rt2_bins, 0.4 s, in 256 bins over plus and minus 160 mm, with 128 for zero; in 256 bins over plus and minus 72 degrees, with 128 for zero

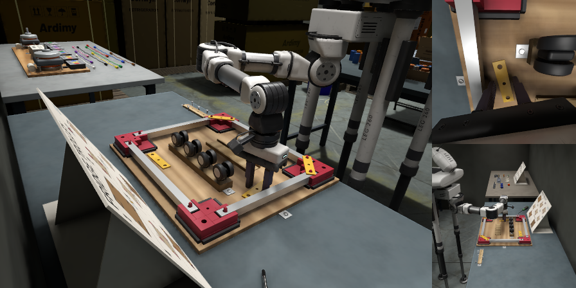R 593 269 12, 0 0 -100, 48 -88 0, 36. Base. Camera 917 778 420, -34 -83 -45, -93 36 5

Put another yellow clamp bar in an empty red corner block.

0 128 128 133 128 128 127 254 128 128 128
